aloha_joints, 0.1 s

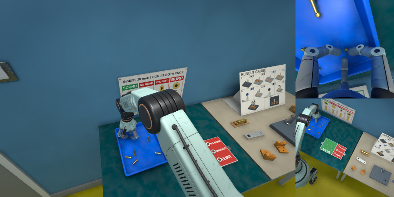R joints -11 53 69 -2 52 -19, 589 123 19, -3 -1 -100, 85 53 -3, 20, tips 0 -18 133, 16 9 132, -16 9 133. Torso joints 271. Base. Camera 55 184 732, 74 -24 -63, -31 -95 0
[-0.198, 0.930, 1.198, -0.043, 0.906, -0.336, 0.14, 0.000, -0.018, 0.133, 0.016, 0.009, 0.132, -0.016, 0.009, 0.133, 0.271, 0.000, 0.000, 0.000]

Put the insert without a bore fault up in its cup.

[-0.204, 0.943, 1.211, -0.044, 0.880, -0.329, 0.10, 0.000, -0.013, 0.133, 0.012, 0.007, 0.132, -0.011, 0.007, 0.133, 0.271, 0.000, 0.000, 0.000]
